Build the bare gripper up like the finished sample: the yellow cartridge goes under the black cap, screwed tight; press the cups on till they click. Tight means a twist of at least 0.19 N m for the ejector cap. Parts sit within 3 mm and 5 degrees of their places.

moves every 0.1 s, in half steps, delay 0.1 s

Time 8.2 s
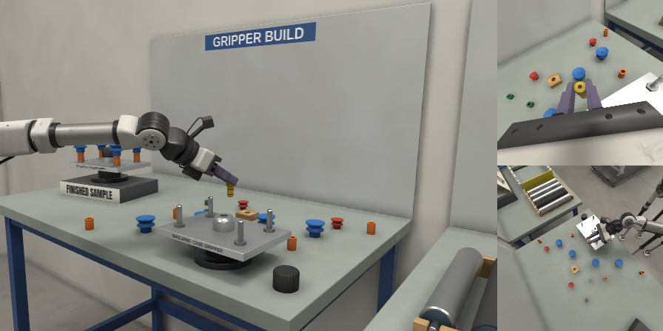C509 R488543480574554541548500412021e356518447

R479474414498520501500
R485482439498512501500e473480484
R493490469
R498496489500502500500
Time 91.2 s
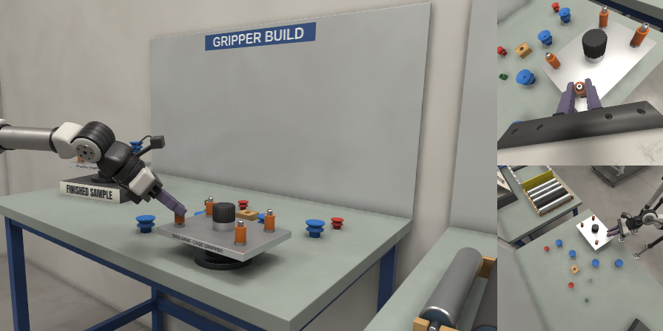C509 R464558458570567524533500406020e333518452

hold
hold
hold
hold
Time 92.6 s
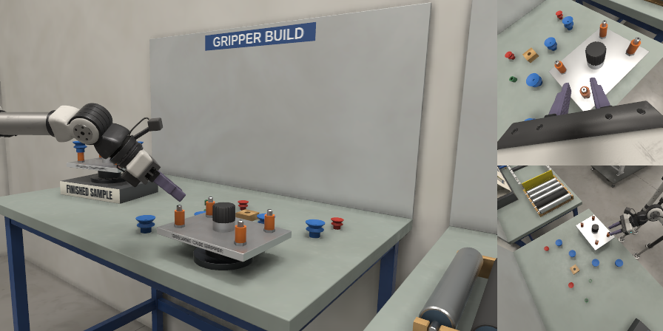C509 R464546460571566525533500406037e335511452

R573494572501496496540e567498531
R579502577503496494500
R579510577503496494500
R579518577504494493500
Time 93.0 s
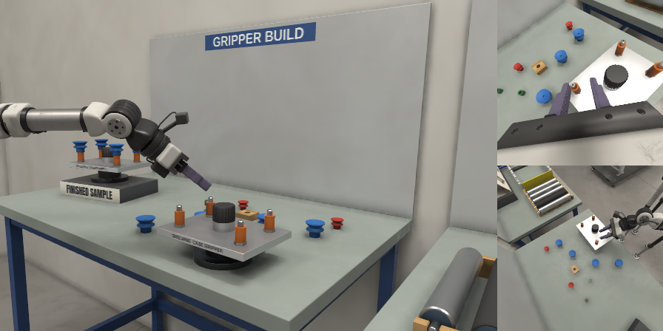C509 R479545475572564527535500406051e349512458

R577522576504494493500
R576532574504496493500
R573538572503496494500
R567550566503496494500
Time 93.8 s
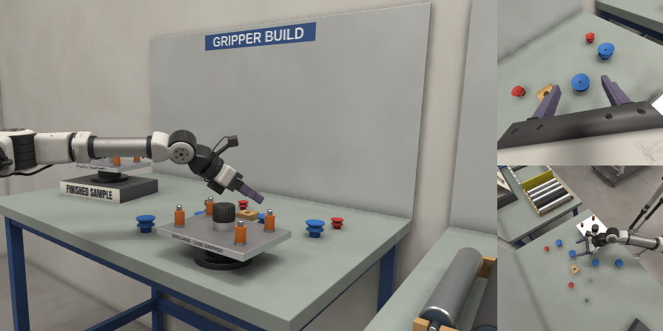C509 R505560500574559532540500408077e374526464

R506508505
hold
hold
R507514504
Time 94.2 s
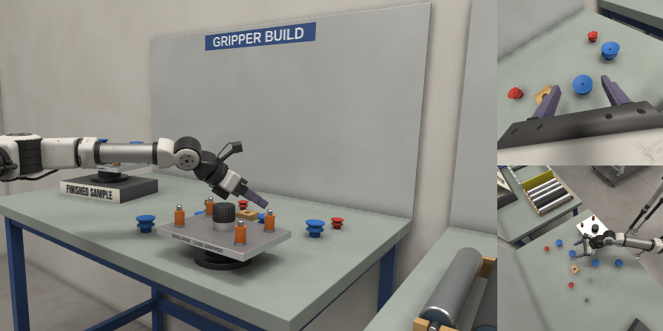C509 R507562501574558533541500409077e375527464

R517528508
R526544510e530518500
R527546512
R525540512
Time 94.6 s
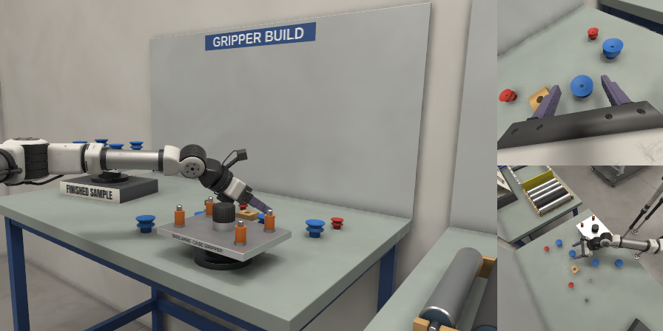C509 R511569503574558533541500409077e380530464

R517530508
R509516505
hold
hold
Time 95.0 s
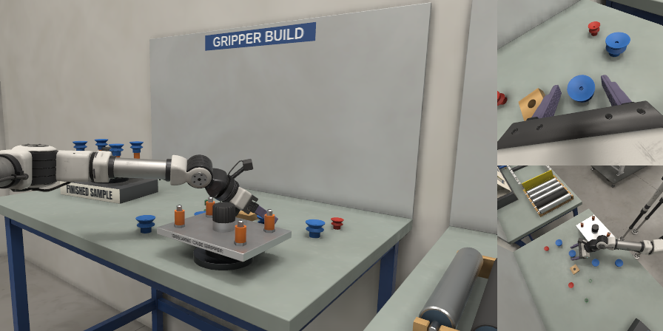C509 R513573504574558533541500409077e382533463

R501500499500500500460
R501500499500500500460
R500500500500500500460
R500500500500500500460
R500500500500500500460
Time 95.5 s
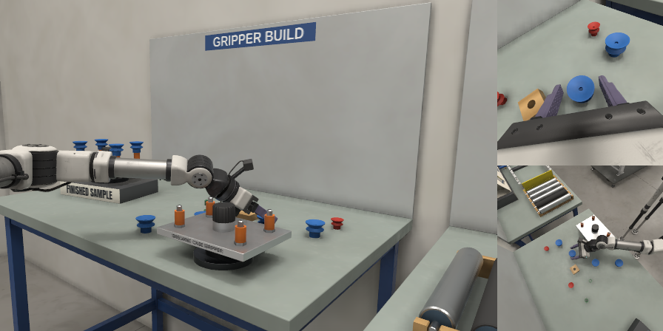C509 R513573504574558533541500409054e382533463

R500500500500500500460
R500498500500500500490
R500486500500500500490
R500474500500500500490
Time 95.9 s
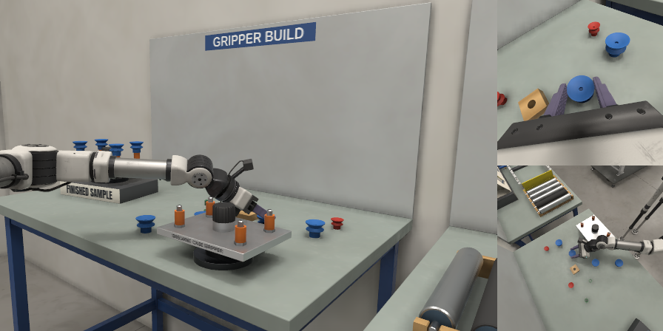C509 R513573504574558533541500409049e382532463

R500460500
R500454500
R500460500
R500472500
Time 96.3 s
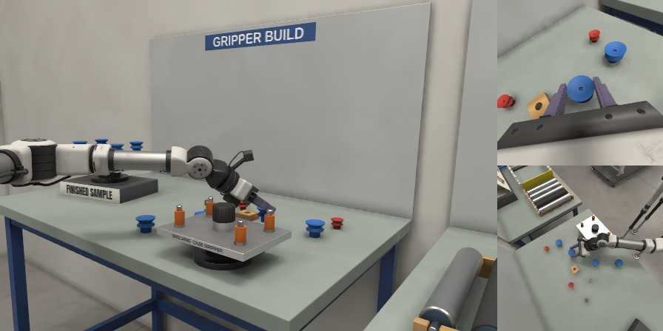C509 R513565504574558533541500409049e382528463

hold
R500496500
hold
hold
R498480496
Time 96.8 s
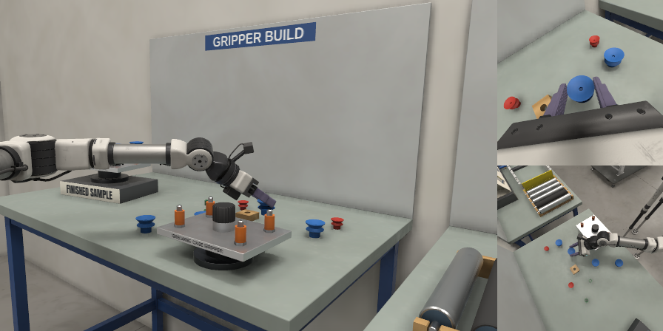C509 R513562504574558533541500409049e382527463

R501460487
R501448463500498500500
R501452436500496500500
R502458409500494500500
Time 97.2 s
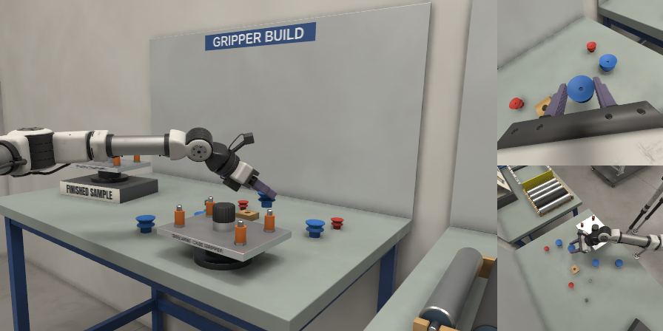C509 R513554497574558534542500409049e381522463

R502466397500494500500
R502468388500494500500e504466496
R503466389500494500500e514462494
R504462392499494501500
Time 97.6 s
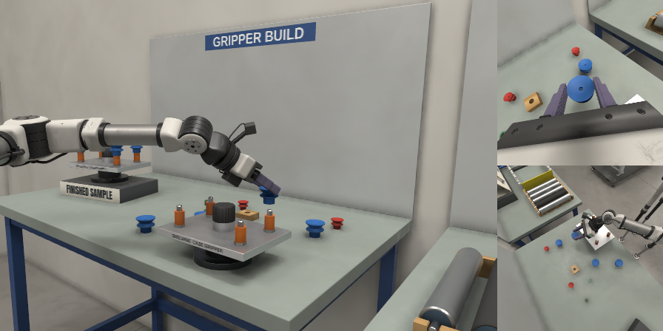C509 R514547476572558538546500411049e382515462

R503460399499496501500
R502466421500498500500
R500476446500498500500
R502488472
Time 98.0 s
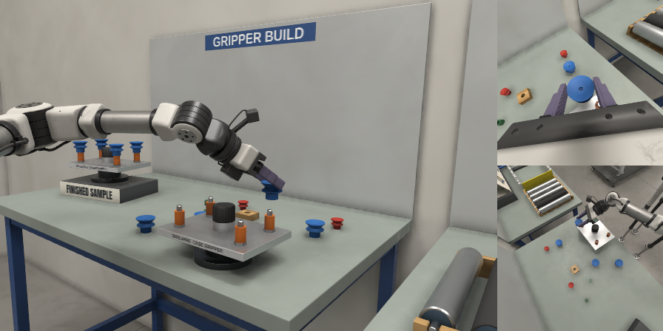C509 R514540459571558539548500412049e385510461

hold
hold
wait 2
R495506482
R490510466
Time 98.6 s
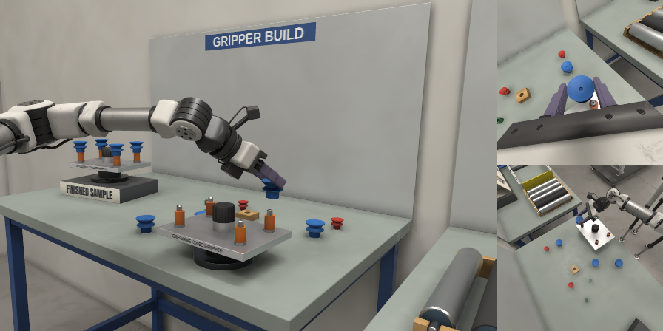C509 R514539458571558540548500412049e386509461

R490514466
R493516480
R498518490
R500516497
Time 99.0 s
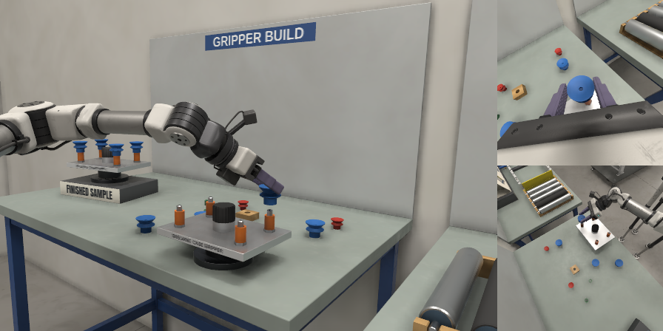C509 R512542452571558539548500412049e386511461

R500516500
R500518500
hold
hold
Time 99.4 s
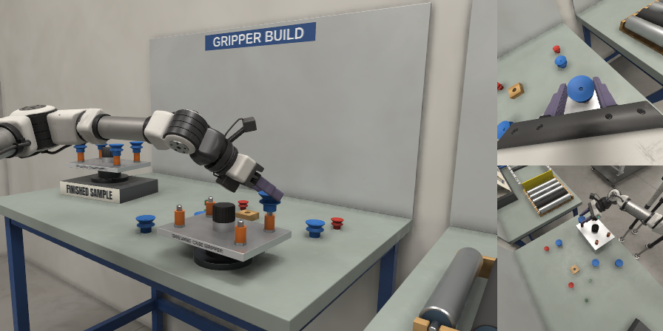C509 R512546452571558539548500412049e386512461

R500500500
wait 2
R500506500
R500512500
R500514500
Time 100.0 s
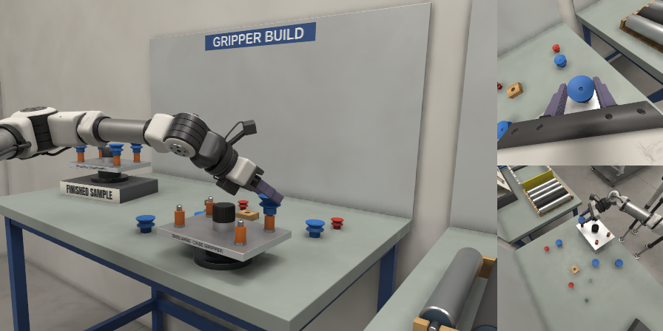C509 R512547452571558540548500412049e387513461

R500510500
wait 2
R500502500
R500498500
R500496500
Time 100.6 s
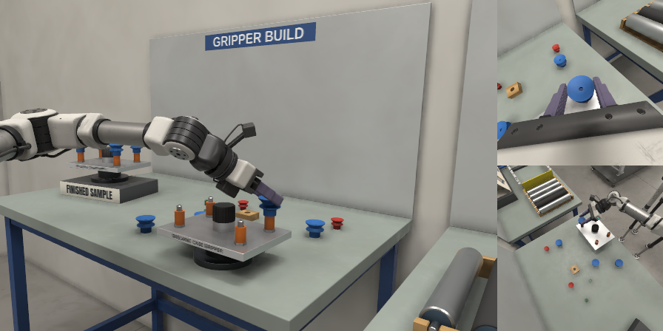C509 R512547452571558540548500412049e387513462

hold
hold
R500496500500500500516
hold
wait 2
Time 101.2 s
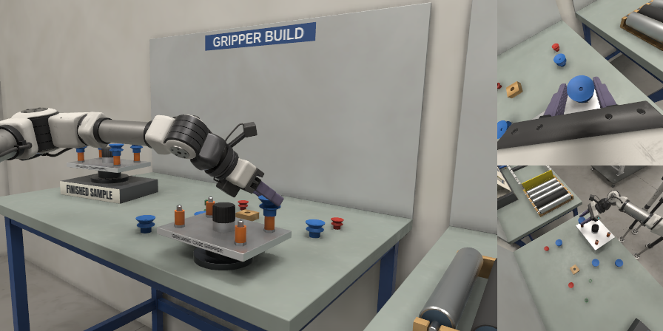C509 R512547452571559540548501412049e387513461

hold
hold
R496492499e497486497
R490472493
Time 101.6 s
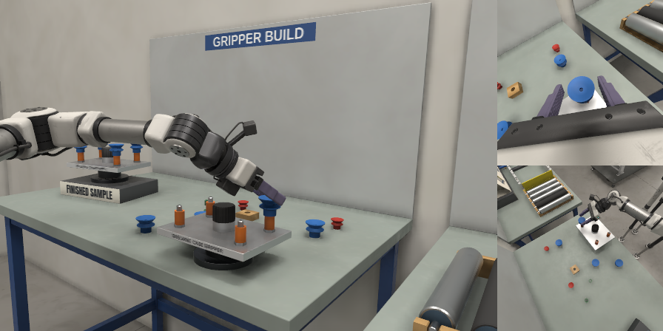C509 R512547452571558540548501412065e386512461

R483456498
R478458509500498500500
R472468534500494500500
R465484562500492500500
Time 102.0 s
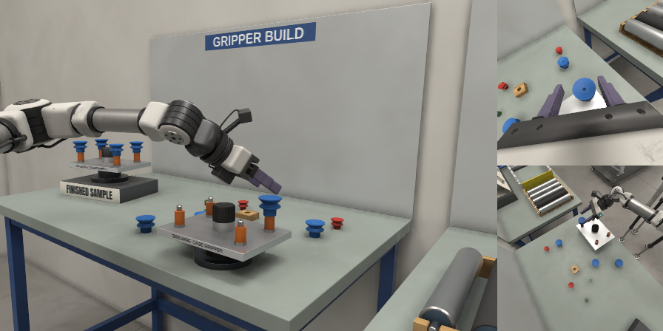C509 R509539453571558540549500413065e382508461

R456498587500492500512
R451514598499490499500
R446524600499488499500e439518501
R442530596500486500500
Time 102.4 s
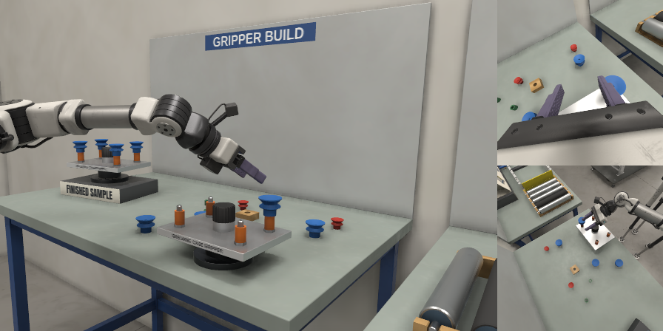C509 R500539470568558544555500416077e370511462

R437536589501488501500
R432542584500488500500
R427548577500486500500
R422550570501486499500e436528490
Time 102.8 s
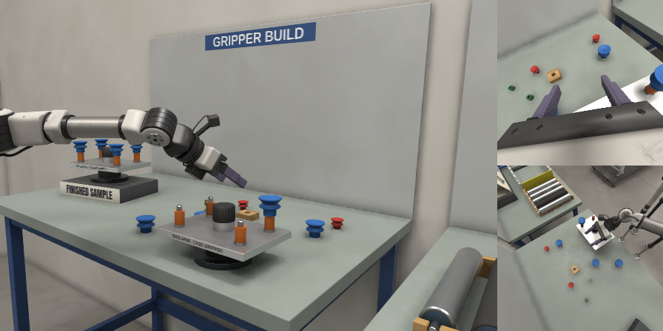C509 R487547488564558550562500421077e358517461

R421554560500488500500
R420554552500490500500
R431548540500492500500
R447538528
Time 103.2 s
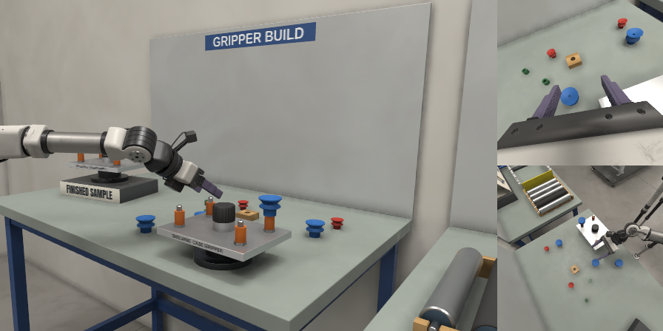C509 R471558500560558555568500427077e345523458

R468522517500496500500
R485510508
hold
hold
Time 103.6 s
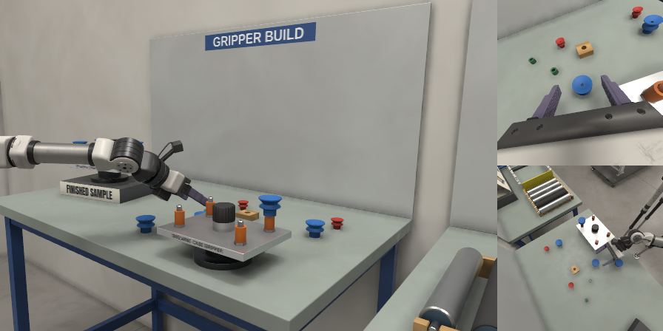C509 R465562503559558557570500428077e342525457

hold
R507514507
R515528513
R521542519e520522510
R522546520e526520510
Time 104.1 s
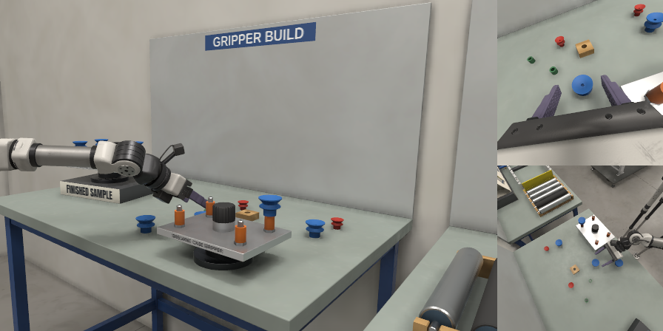C509 R467565505559558557570500428077e344528458

R519540518e523522507
R515530513
R507514507
hold
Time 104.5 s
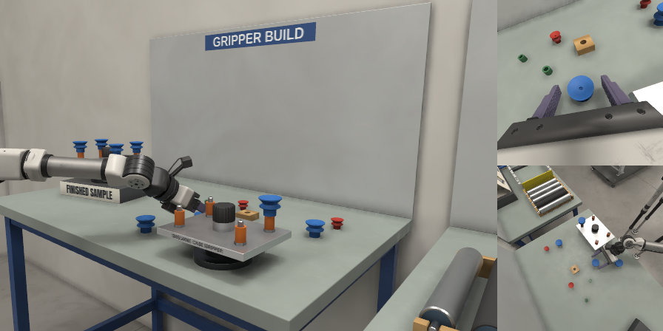C509 R471572508559558557570500428077e348532459

hold
R500500500500500500460
R500500500500500500460
R500500500500500500460
hold
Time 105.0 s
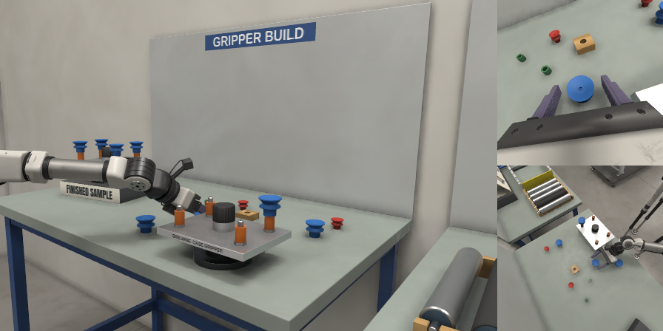C509 R471573508559558557570500428067e348532459

R500500500500500500460
R500500500500500500460
R500498500500502500490
R500488500500500500490
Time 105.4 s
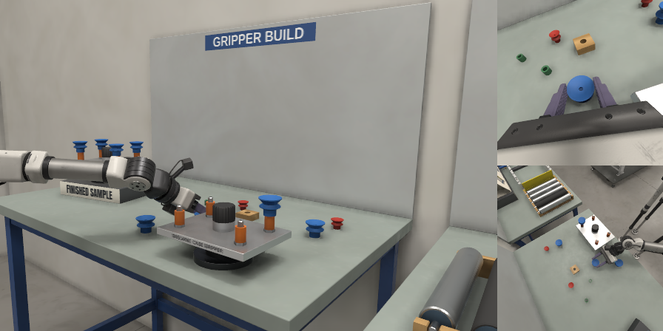C509 R471573508559558556569500428049e348532459

R499474501500500500490
R500460500
R500454500
R500460500
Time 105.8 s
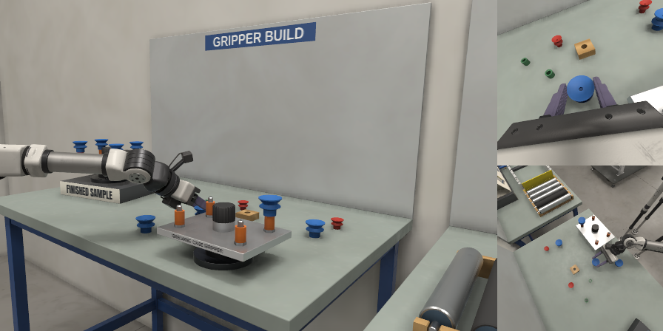C509 R471566508559558556569500428049e347528459

R500472500
R500486500
hold
hold
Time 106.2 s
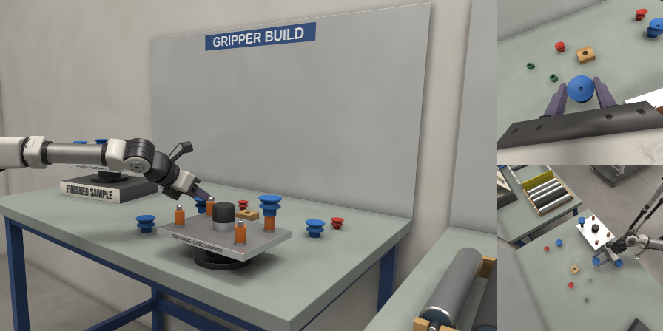C509 R471562508559558556569500428049e347526459

R501482499e503482500
R503464494e501468499
R507450477
R512450460
R521448438
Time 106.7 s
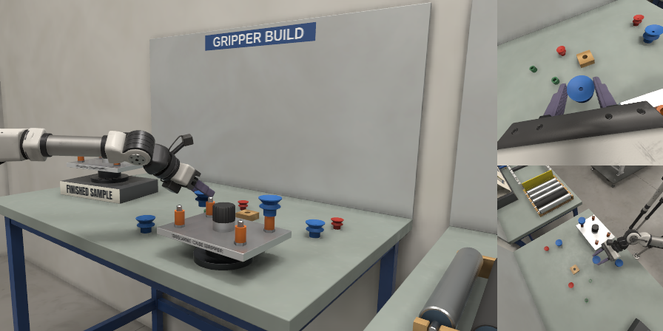C509 R472555505559558557569500428049e348520459

R525450425
R526448421
R524450430
R519458447e523464499
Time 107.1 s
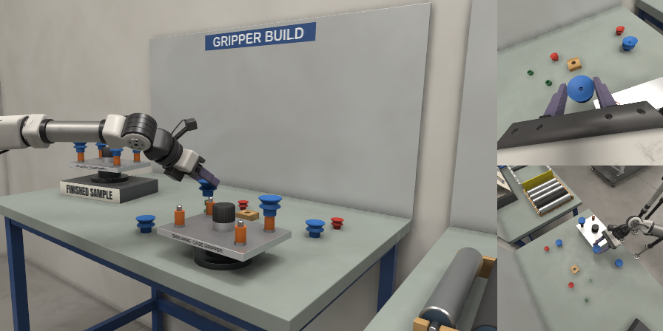C509 R476545491559558557569500428049e352513459

R514470464
R506482484
R503494494
hold
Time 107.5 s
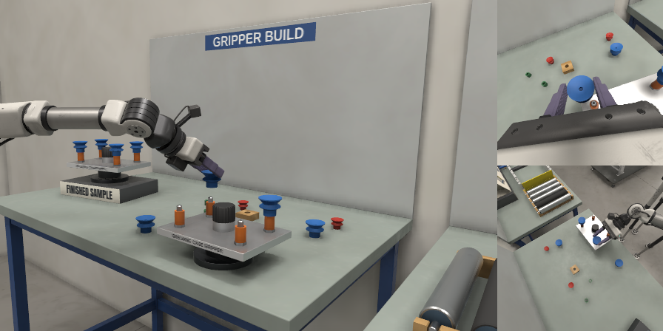C509 R478539484559558557569500428049e354509459

hold
R499506480
R498510466
R500516465
R500518479499500501500
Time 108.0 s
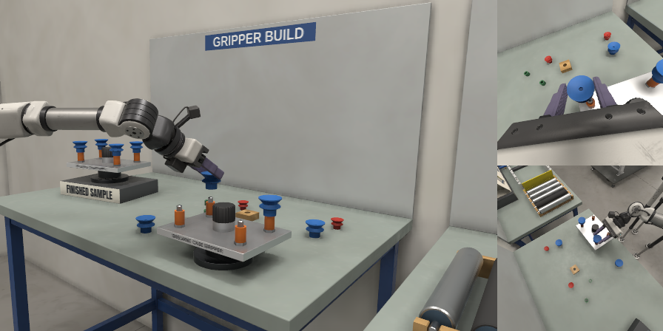C509 R478540480559558557569500428049e355510459

R500518492
R500514497
R499516499
R499518499
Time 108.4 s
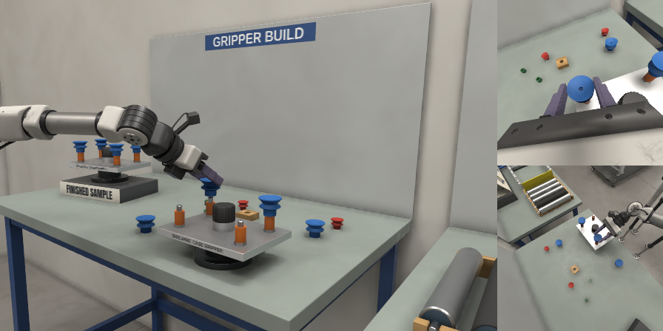C509 R478544478559558556569500428049e355511460

R500514500
hold
hold
hold
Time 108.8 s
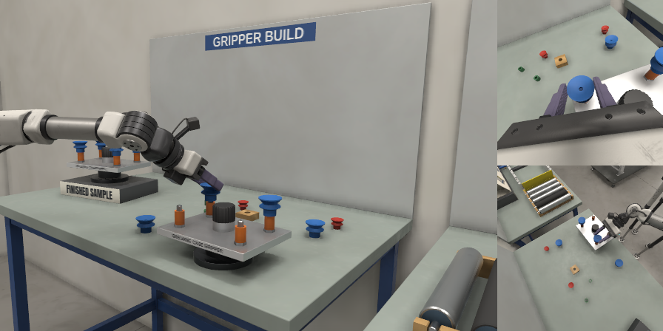C509 R478546478559558556569500428049e355513460

R500504500
R500510500
R500514500
R500510500
R500510500
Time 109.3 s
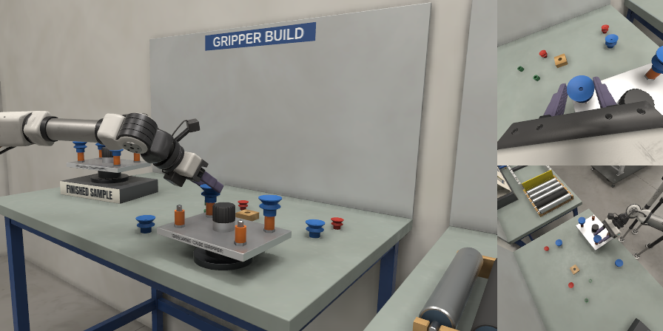C509 R478547478559558556569500428049e355514460

R500508500
R500504500
R500498500
R500496500
hold
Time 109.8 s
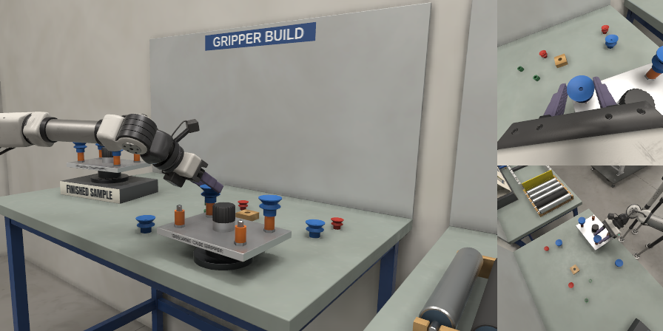C509 R478547478559558556569500428049e355513460

hold
R500496500501500499516
hold
hold
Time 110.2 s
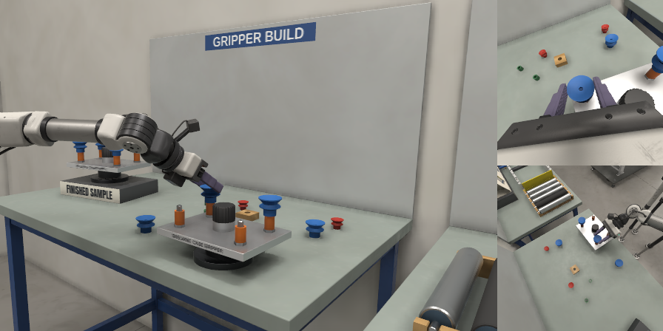C509 R478547478559558556569500428049e355514460

hold
hold
hold
R497490497
R491470492e494472492
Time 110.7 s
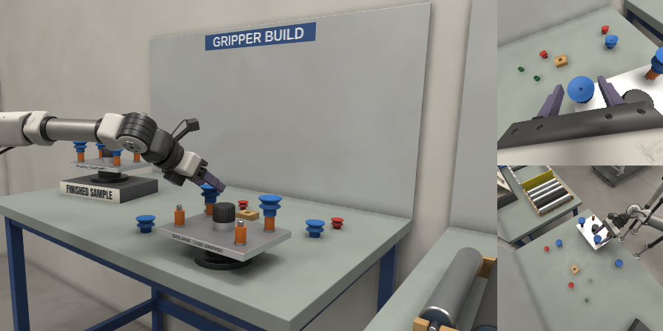C509 R478547478559558556569500428065e355513460

R480458490499498501500e487464488
R470460491499496501500
R451478504499494501512
R430504517499490501500
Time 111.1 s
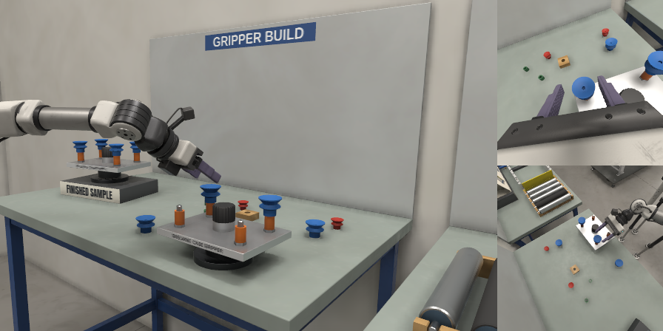C509 R474539476558558557571500429065e350508457

R414530529497486503500
R404546534497484503500
R401554537497482503500e424524468
R400558536496482504500
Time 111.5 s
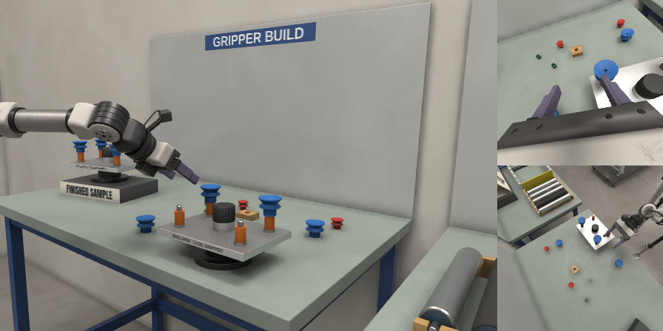C509 R456545482551560562577500436077e334513452

R402560533496482504500
R406560528497484503500
R420554525499486501500
R440540518499492501500e462518471
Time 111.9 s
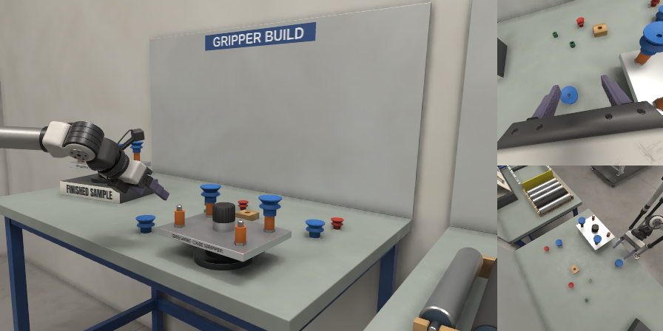C509 R437557488542562566584500446077e321519445

R464524510499496501500
hold
hold
hold
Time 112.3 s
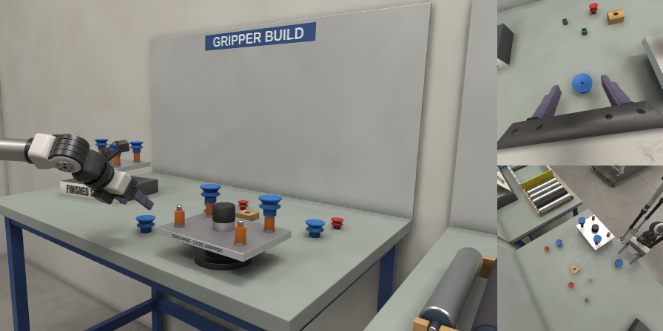C509 R430561490540563567586500448077e317520442

hold
R505514510
R509530517
R514544523
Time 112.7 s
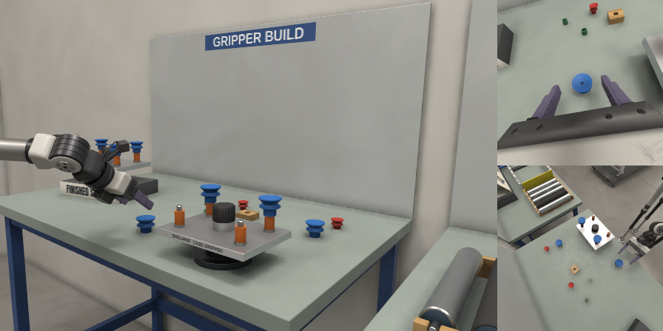C509 R431563491540563566586500448077e318522443

R517546526
R514540523
R509530517
R506514508
